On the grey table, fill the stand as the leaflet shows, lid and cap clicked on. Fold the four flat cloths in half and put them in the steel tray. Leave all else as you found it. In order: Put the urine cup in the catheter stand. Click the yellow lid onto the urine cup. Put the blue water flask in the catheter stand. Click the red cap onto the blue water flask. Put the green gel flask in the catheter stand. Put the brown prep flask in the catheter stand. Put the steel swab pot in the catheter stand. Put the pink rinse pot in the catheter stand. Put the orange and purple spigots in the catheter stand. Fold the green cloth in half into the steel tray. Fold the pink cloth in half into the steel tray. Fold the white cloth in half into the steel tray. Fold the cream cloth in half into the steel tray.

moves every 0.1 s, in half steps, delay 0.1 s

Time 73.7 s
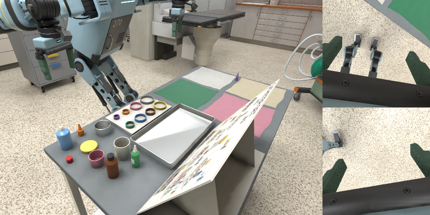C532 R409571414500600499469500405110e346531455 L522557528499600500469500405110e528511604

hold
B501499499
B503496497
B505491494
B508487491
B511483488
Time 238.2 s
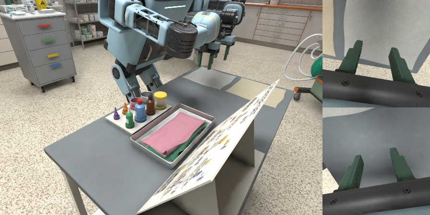C532 R557587482500600498579499438047e517537416 L586586520499600501422499563047e617523589

B500510500
B500510500
B500510500
B500510500
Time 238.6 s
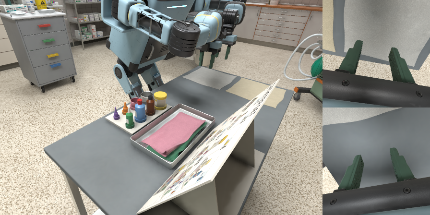C532 R559587485500600498579499438047e520537419 L589586523499600501422499563047e620523593

B500511500
B500511500
B500511500
B500510500
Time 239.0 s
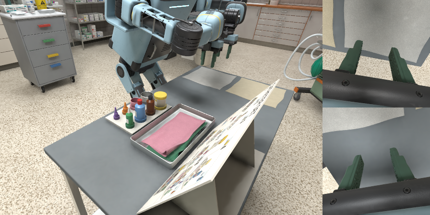C532 R562587489500600498579499438047e523537423 L592586527499600501422499563047e623523596

B500510500
B500510500
B500510500
B500509500
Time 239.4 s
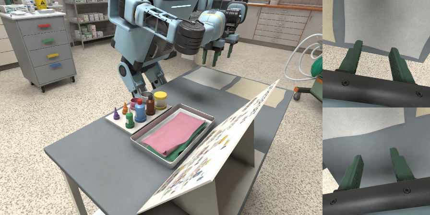C532 R565587492500600498579499438047e525537427 L594586530499600501422499563047e626523600

B500508500
B500508500
B500507500
B500506500
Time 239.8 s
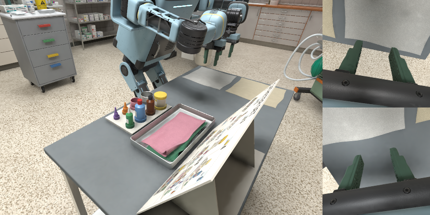C532 R567587495500600498579499438047e528537430 L597586533499600501422499563047e628523603

B500506500
B500505500
B500504500
B500503500
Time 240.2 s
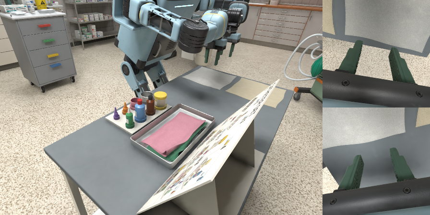C532 R569587497500600498579499438047e529537431 L598586535499600501422499563047e629523605

hold
hold
hold
hold
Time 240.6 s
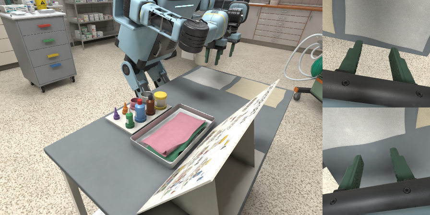C532 R569587498500600498579499438047e530537432 L598586535499600501422499563047e630523605

hold
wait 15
R497510505 L497510505
R493522511 L493522511
R489536517 L490536516
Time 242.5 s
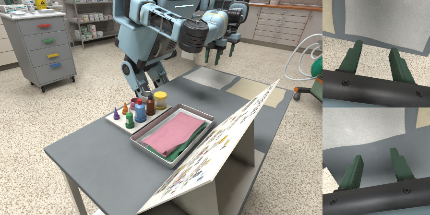C532 R569587498500600498579499438047e530538432 L598587536499600501422499563047e630523605

R487546522 L485546520
R485552523 L485552523
R485552523502500499500 L485554523
R485554523 L484554521
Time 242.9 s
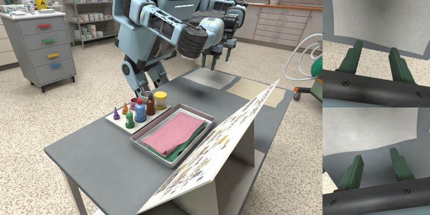C532 R566597502500600498579499438047e530544435 L595596540499600501422499563047e629528608

R487554522 L485554520
R492554515 L490554513
R495554509501500502500 L495554509e496520498
R498544504 L498544504
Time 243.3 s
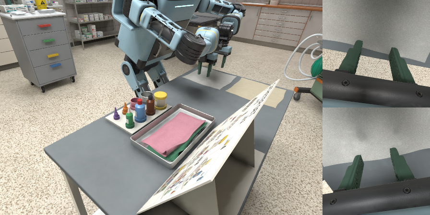C532 R563609507500600499579499438047e529551438 L592608544499600501422499563047e627534610

R500532500 L500532500
R498522501 L500522500
R500514500 L500514500
R500510500 L502510499
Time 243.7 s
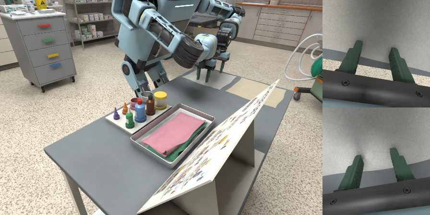C532 R563616507500600499579500438047e528555439 L592616544499600501422499563047e627537609

R500510500 L502510499
hold
hold
R500506500500502500492 L500506500500500500492
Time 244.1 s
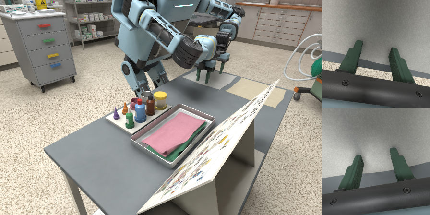C532 R563618507500600499579500438047e527555439 L592617544499600501422499563046e627538609

hold
R500506500500500500500
hold
R500506497500500500494 L502506499500500500493
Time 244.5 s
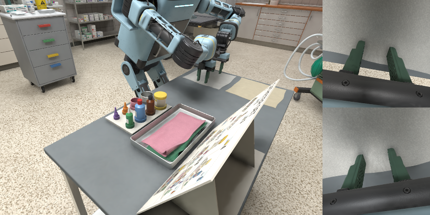C532 R563618507500600500579500438039e527555439 L592617544499600501422499563040e627538609

hold
hold
hold
R502506499500500500493 L503506500500500500493
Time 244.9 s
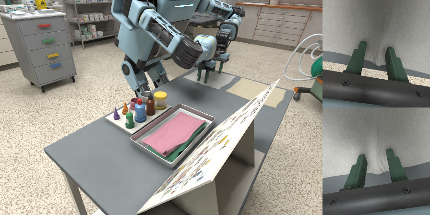C532 R563618507500600500579500438034e527555439 L592617544500600501422499563034e627538609

hold
hold
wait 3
R499506498500500500493 L501506502500500500493
hold
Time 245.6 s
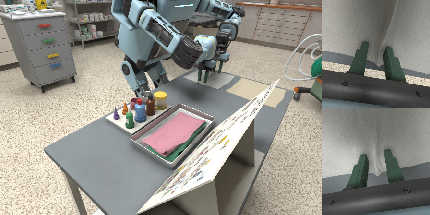C532 R563618507500600500579500438028e527555439 L592617544500600501422499563028e627538609

hold
hold
R502506499498500501493 L503506500500498500493
hold
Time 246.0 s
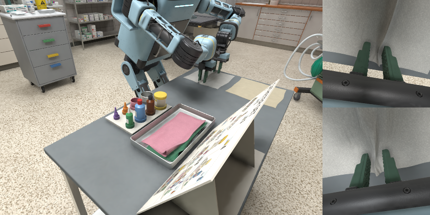C532 R563618507500600500579500438016e527555439 L592617544499600501422499563016e627538609

hold
hold
R500506497500500500494 L500506500500500500494
hold
L503506500
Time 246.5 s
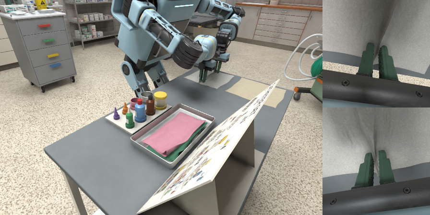C532 R563618507500600500579500438010e527555439 L592617544499600501422499563010e627538609

hold
R500506500500500500496 L503506500500500500496
hold
R500506497500500500497 L504506499500500500497
hold
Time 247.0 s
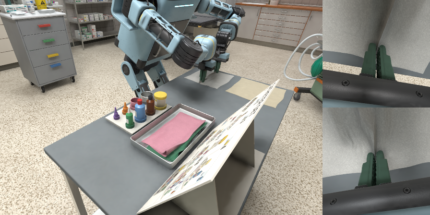C532 R563618507500600500579500438003e527555439 L591617545499600501422499563005e627538609

hold
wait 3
R500500497 L506498498
R502490496 L506490498
R503476497 L503478497
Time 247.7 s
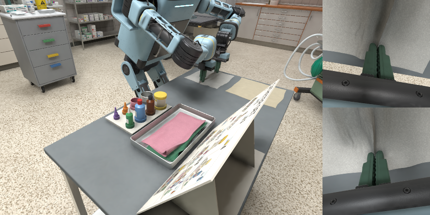C532 R563617507500600500579500439002e527555439 L592617544499600501422499563002e627538609

R502466499 L500466500
R500458500e510474494 L500456500
R500450497 L502450499
R502438496 L502440496
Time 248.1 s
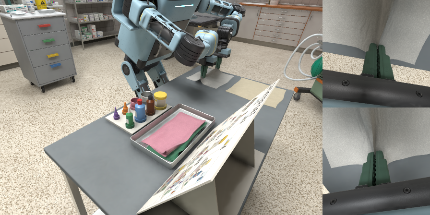C532 R563609507501600500579500438002e528552438 L592609544499600500422499563002e627535610

R502434493 L502434493e507464499
R504432483 L504432486e508462488
R505436475 L506436476
R509440464 L509440464
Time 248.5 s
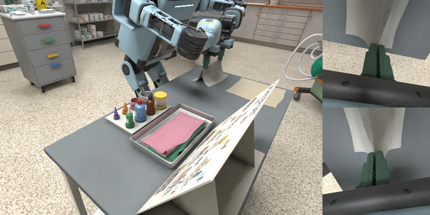C532 R564595504501600500579500438002e530545435 L593594542499600501422499563002e628528610

R511446457 L512446456
R510452450 L511452451
R508458447 L510456447
R502462443 L502460441
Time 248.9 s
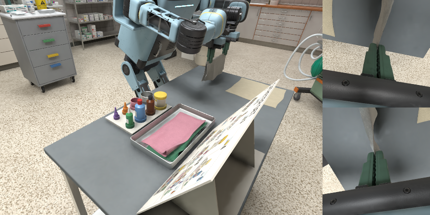C532 R566583495500600500579500438002e527537429 L596583532499600501422499563002e631522602

R494466440 L493466438
R481476437 L481476440e502482428
R471486438 L471484441e498486423
R463494440e441488461 L463492440e495494423
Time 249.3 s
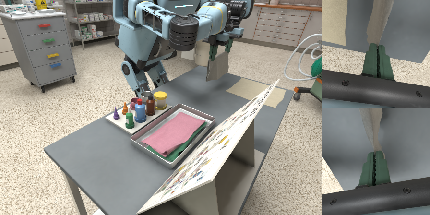C532 R564577481500600500578500438002e519533422 L594576519499600501422499563002e632519587

R460498442498500501500 L458498441e492498425
R457500445 L458500444
R454500445 L455502444
R455500444 L455500444
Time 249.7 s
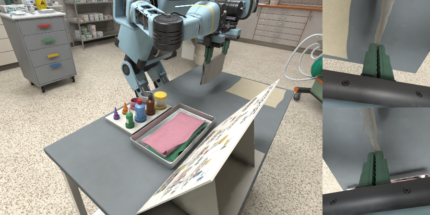C532 R555576469500600500579500438002e506531413 L585575506500600501422499563002e630518570

R457500442 L457500442498500501500
R457502445 L457500442
R457502445 L457500445
R457500445 L457500445e467494436
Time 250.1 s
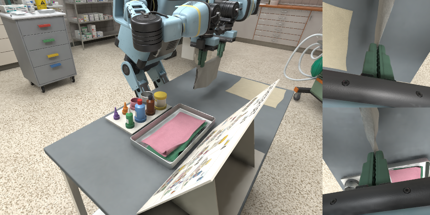C532 R546576456500600500579500438002e489530407 L575576493499600501422499563002e626519554

R455500444 L457500442
R455500444 L457498442
R458500447 L458500447
R462500451 L462500451
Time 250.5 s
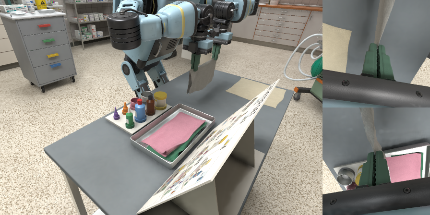C532 R537576444500600500579500438002e472529405 L566575481499600501422499563002e618518541

R467500457 L466500456
R472500463 L472500463
R477500470 L478500471
R485500479 L485500479
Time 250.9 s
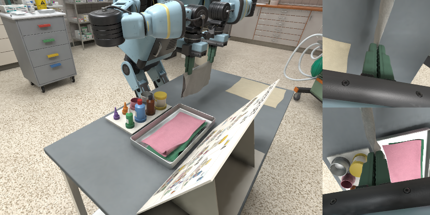C532 R530576434500600500579500438002e459527406 L559575472499600501422499563002e610519531

R488500486 L487500485
R494500492 L494500492
hold
hold
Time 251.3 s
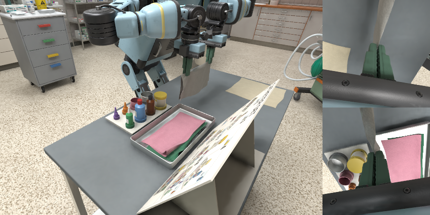C532 R528576432500600499579500438002e455526406 L557575469499600501422499563002e607519528

hold
hold
hold
hold
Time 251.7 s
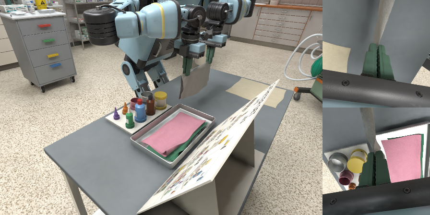C532 R528576432500600499579500438002e455527406 L557575469499600500422499563002e607519528

hold
hold
hold
hold
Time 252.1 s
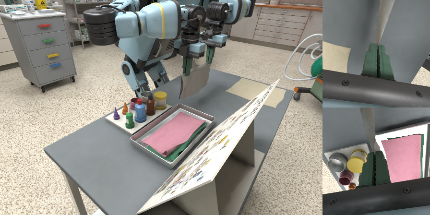C532 R528576432500600499579500438002e455527406 L557575469499600501422499563002e607519528

hold
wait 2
B500498500
B500494500
B500489500
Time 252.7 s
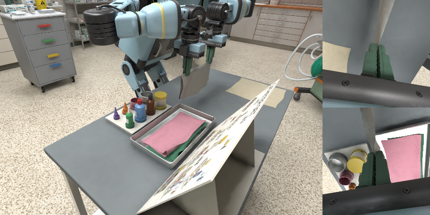C532 R528576432500600499579500438002e455527406 L557575469499600500422499563002e607519528

B500484500
B500480500
B500477500
B500473500
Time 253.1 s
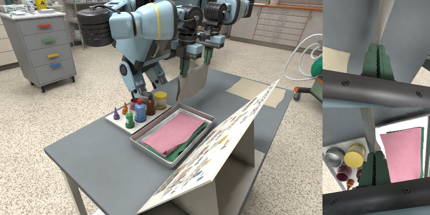C532 R524576427500600499579500438002e451527401 L553575464499600500422499563002e603519523

B500469500
B500467500
B499466500
B499464500
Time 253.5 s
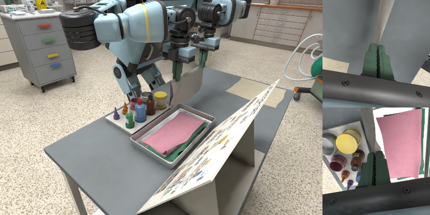C532 R516576416500600499579500438002e443527391 L545575453499600501422499563002e595519512

B500463500
B500463500
B500463500
B500464500
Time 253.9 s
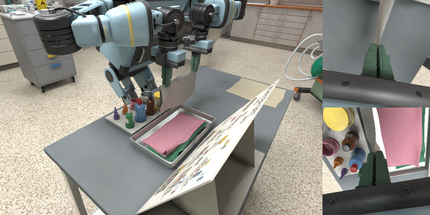C532 R505576404500600499579500438002e433527378 L535575441499600501422499563002e585519500

B500466501
B500468501
B500470500
B500473500
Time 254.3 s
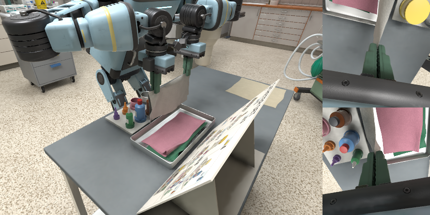C532 R496576392500600499579500438002e424527367 L525575429499600501422499563002e576519488

B500477500
B500481500
B500486500
B500490500
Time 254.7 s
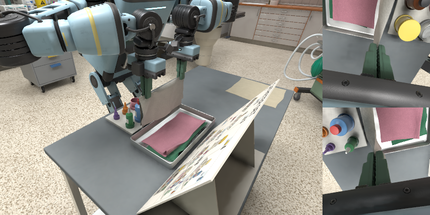C532 R490576384500600500579500438002e417527358 L519575421499600501422499563002e569519480

B500494500
hold
hold
hold
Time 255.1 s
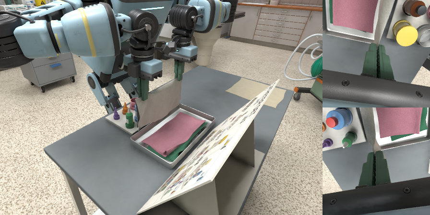C532 R488576381500600499579500438002e415527356 L517575419499600501422499563002e568519478

hold
hold
hold
R500506500 L500506500
